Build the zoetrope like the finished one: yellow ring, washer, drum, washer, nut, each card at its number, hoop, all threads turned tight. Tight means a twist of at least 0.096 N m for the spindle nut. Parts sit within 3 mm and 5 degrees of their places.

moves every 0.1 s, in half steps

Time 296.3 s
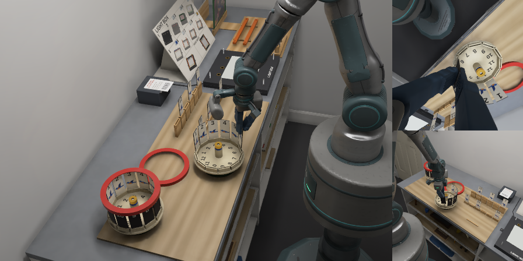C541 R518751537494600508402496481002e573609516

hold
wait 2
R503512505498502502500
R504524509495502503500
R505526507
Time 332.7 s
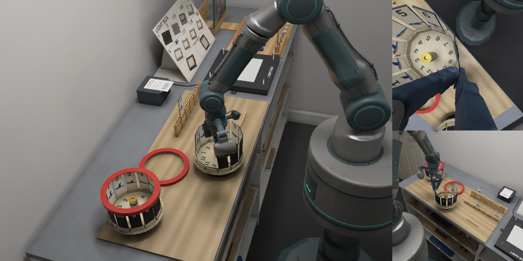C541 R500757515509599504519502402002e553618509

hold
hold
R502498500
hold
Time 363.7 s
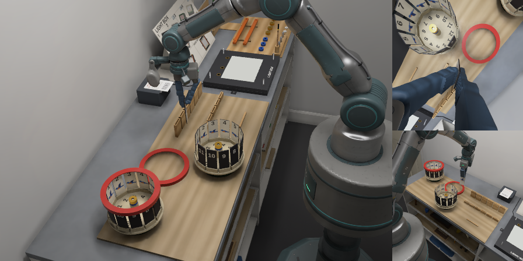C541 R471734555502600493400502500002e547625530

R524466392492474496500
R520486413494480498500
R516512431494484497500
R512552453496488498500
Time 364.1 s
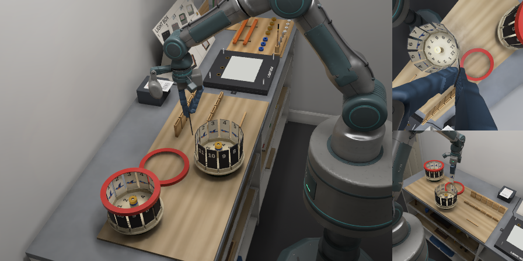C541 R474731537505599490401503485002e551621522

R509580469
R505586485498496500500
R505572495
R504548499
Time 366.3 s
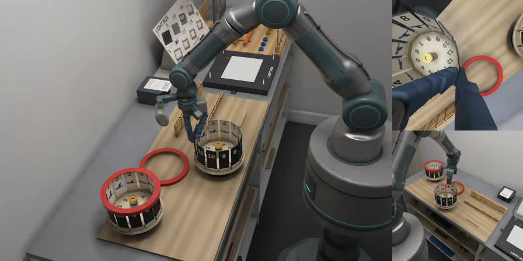C541 R476754533505599489402503481002e542627523

R506502503500502502500
R506506499501500504500
hold
hold
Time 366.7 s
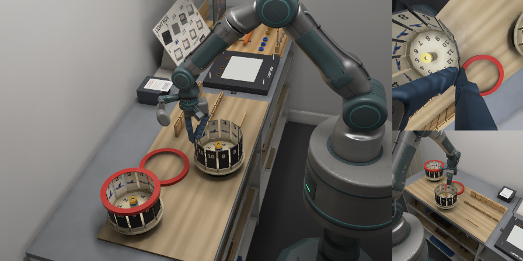C541 R477755533503599489402501482002e543627523

R502498498
hold
hold
hold
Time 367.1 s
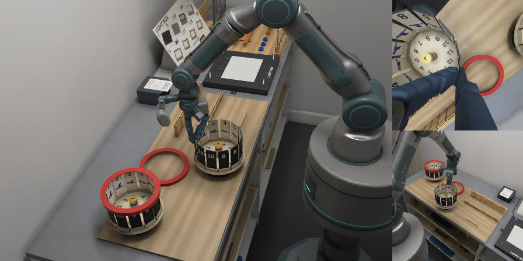C541 R477756533503599490402501482002e542627523

R505504493507500505500
R508508489513500508500
R508510487515500509500
R506508491509500506510
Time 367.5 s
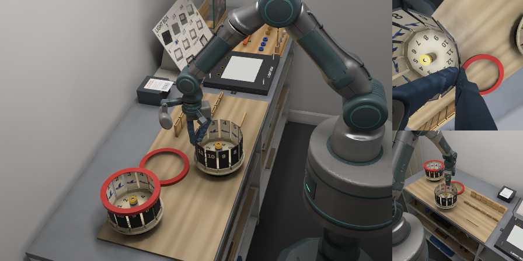C541 R478757532498600496402498482002e544625520

hold
hold
hold
hold
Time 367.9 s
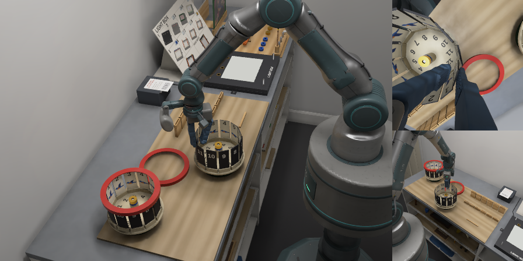C541 R478758531498600498402497482016e544625519

hold
hold
hold
R502498500
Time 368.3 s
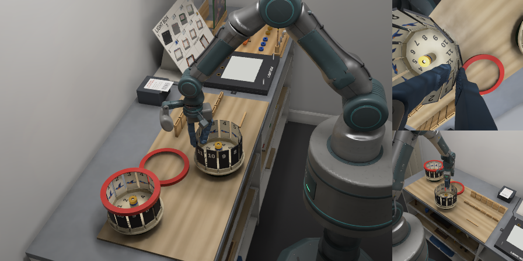C541 R478758531498600498402497482016e544625520

hold
R502498500
hold
hold
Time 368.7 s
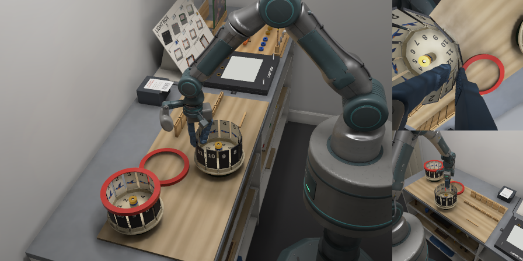C541 R478758532498600498402497482016e544625520

hold
R500484498
R498468498
R498450500
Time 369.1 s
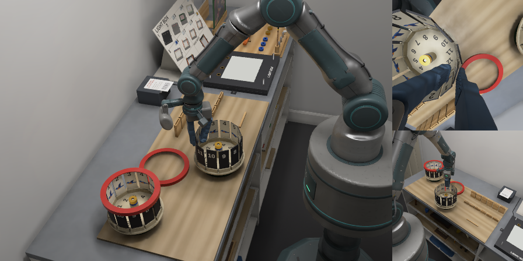C541 R477756532497600498402497482016e545624519

R500444498502500500516
R498442498502494500500
R495452493500486500500
R484476487500464500500
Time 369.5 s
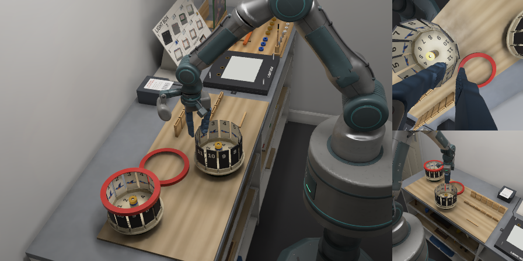C541 R477745531497600498402497478032e550620518

R475500476500440500500
R462520466500414500500
R455526458500396500500
R450530456500386500500
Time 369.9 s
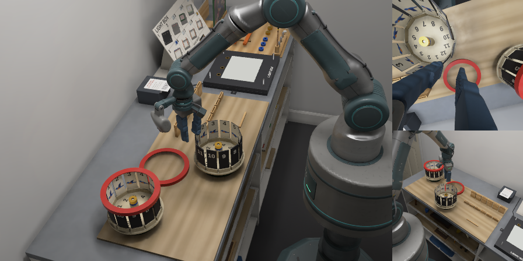C541 R470748525499600497428497431032e544625516

R451528456500384503500
R453528460499390503500
R458526461499400503500
R465532469498416500500
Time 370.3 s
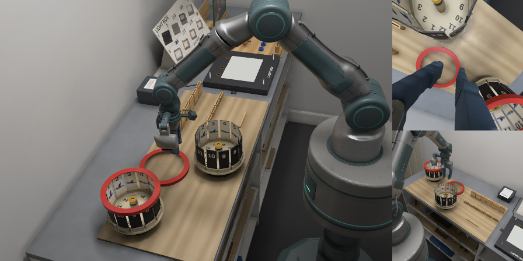C541 R460754517500600497496497400032e535632513

R473542473500432500500
R482568482500452502500
R490590490500470502500
R497594495499486502500
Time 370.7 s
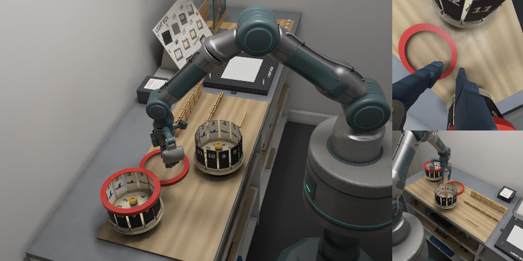C541 R455767513502600497532497405032e527642511

R499578497
R503552499
R502530501
R502512501500500500500
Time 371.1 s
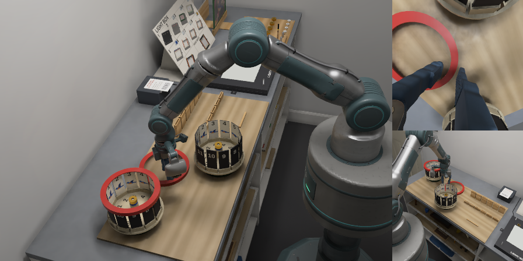C541 R455779513501600497534497406032e522649511

R502504501
hold
hold
hold
R503508497
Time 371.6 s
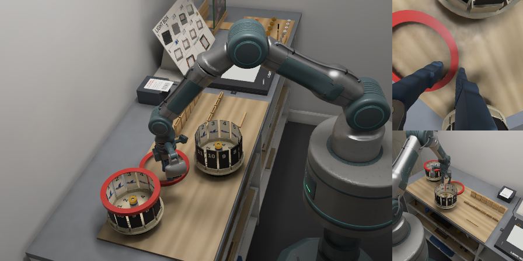C541 R455780513501600497534497406032e521649511

R503522497
R504536495
R503538497
R503532499
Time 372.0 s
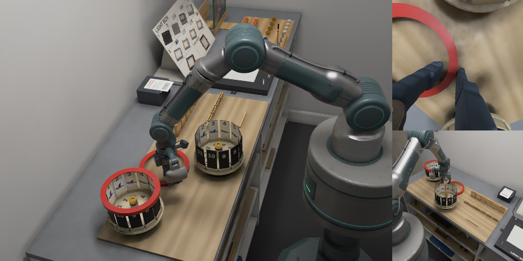C541 R455787512502600497534497406032e519653511

R501520503
R501510503
hold
hold
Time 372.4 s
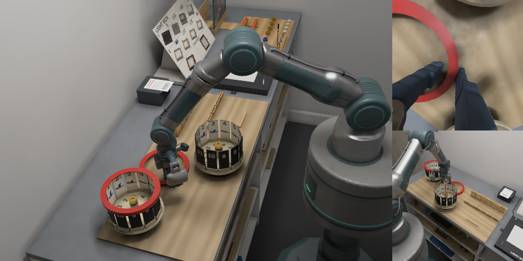C541 R455789512501600497534497406032e518655511

R502502501500500500468
hold
hold
hold
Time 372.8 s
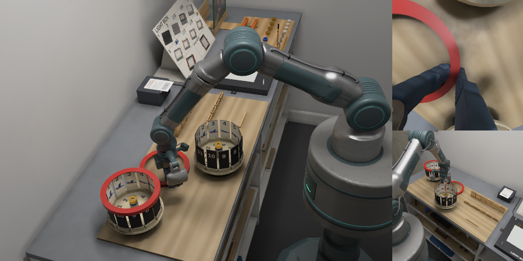C541 R455789512501600497535496406018e518655511

hold
hold
R502488501
R501474503
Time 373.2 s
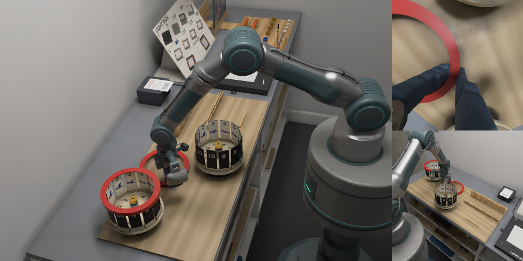C541 R455789512501600497534496406018e518655511

R502466501
R504470500
R503482499
R500490500
